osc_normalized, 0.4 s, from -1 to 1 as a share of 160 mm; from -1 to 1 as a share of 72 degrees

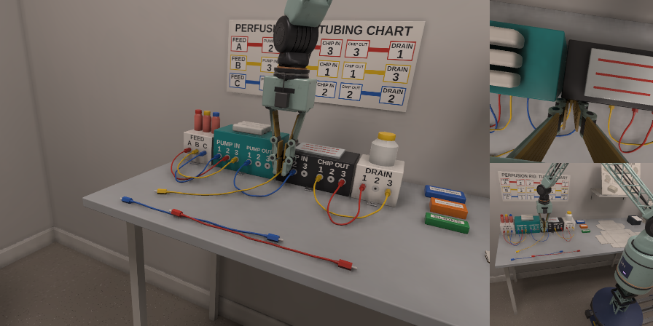R 637 -542 57, 1 0 -100, -100 -1 -1, 11. Base. Camera 357 259 343, 42 -85 -32, -89 -46 6

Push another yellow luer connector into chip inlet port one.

[-0.003, 0.010, 0.003, 0.002, 0.004, -0.006, 0.76, 0.000, 0.000, 0.000]
